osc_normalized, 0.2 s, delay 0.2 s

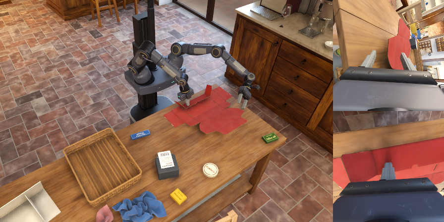R 494 -33 787, 15 14 -98, 2 99 14, 0. L 741 259 814, 49 -77 -40, -24 -56 79, 70. Base. Camera 1558 -955 2112, -58 40 -71, 57 82 0

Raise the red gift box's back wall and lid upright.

[0.000, 0.000, 0.000, 0.000, 0.000, 0.000, 1.00, 0.002, -0.124, -0.006, 0.000, 0.003, 0.007, -0.28, 0.000, 0.000, 0.000]
